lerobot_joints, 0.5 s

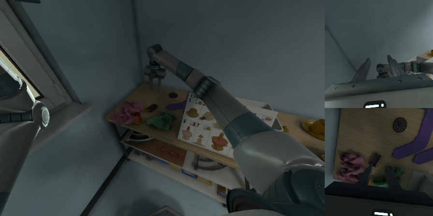R joints 81 21 -60 63 -116 103 71, 798 -209 197, 14 -1 -99, -59 -80 -8, 46. L joints 83 8 -14 121 -119 92 14, 552 -12 667, 55 -83 -7, -82 -53 -23, 64. Torso joints 664. Base. Camera 137 -29 618, 71 -25 -66, -33 -94 0
{"right_j1.pos": 81.3, "right_j2.pos": 21.4, "right_j3.pos": -59.9, "right_j4.pos": 63.1, "right_j5.pos": -116.1, "right_j6.pos": 103.0, "right_j7.pos": 71.2, "right_grip.pos": 36, "left_j1.pos": 82.6, "left_j2.pos": 8.5, "left_j3.pos": -13.6, "left_j4.pos": 120.9, "left_j5.pos": -118.8, "left_j6.pos": 92.0, "left_j7.pos": 13.6, "left_grip.pos": 50, "t1.pos": 664.4, "forward.pos": 0.0, "left.pos": 0.0, "turn_left.pos": 0.0}

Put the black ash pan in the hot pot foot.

{"right_j1.pos": 74.9, "right_j2.pos": 10.6, "right_j3.pos": -61.2, "right_j4.pos": 49.6, "right_j5.pos": -118.6, "right_j6.pos": 98.6, "right_j7.pos": 90.9, "right_grip.pos": 36, "left_j1.pos": 82.6, "left_j2.pos": 8.5, "left_j3.pos": -13.6, "left_j4.pos": 120.9, "left_j5.pos": -118.7, "left_j6.pos": 92.0, "left_j7.pos": 13.6, "left_grip.pos": 50, "t1.pos": 664.4, "forward.pos": 0.0, "left.pos": 0.0, "turn_left.pos": 0.0}
